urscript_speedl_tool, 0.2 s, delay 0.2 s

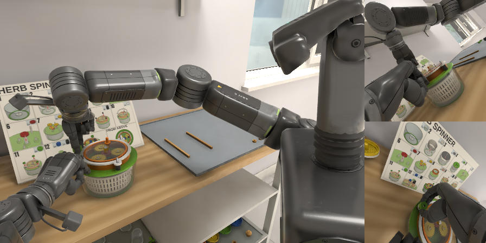R -288 337 577, -1 100 0, -35 0 94, 15, tips 13 31 124, 24 61 125, 5 60 125, -10 41 57, -21 41 51. L -240 372 504, 12 64 76, -10 77 -63, 0, tips 21 -44 80, 17 -51 125, 6 -44 74, -10 -40 66, -22 -39 60. Base. Camera 467, 1 40 92, 100 -2 0

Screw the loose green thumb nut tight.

speedl(in_tool([0.000, 0.000, 0.000, -0.02, 0.01, 0.58]), a=5) # right
rq_move(255) # right
set_thumb([0.000, 0.000, 0.000]) # right
set_index([0.000, 0.000, 0.000]) # right
set_middle([0.000, 0.000, 0.000]) # right
set_ring([0.000, 0.000, 0.000]) # right
set_little([0.000, 0.000, 0.000]) # right
speedl(in_tool([0.000, 0.000, 0.000, 0.00, 0.00, 0.00]), a=5) # left
rq_move(255) # left
set_thumb([0.000, 0.000, 0.000]) # left
set_index([0.000, 0.000, 0.000]) # left
set_middle([0.000, 0.000, 0.000]) # left
set_ring([0.000, 0.000, 0.000]) # left
set_little([0.000, 0.000, 0.000]) # left
set_base([0.000, 0.000, 0.00])
